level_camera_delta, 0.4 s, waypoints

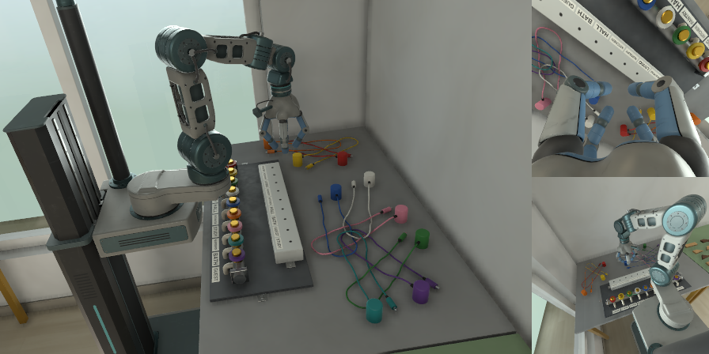R 1 584 1152, 0 100 -1, 4 1 100, 43, tips 0 -32 156, 30 0 156, 0 30 156, -30 0 156. Base. Camera 782, -5 52 85, 100 10 0

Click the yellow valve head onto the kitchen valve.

R524540642501506500510t500496501i506500502m500506502r494500502 B500500500
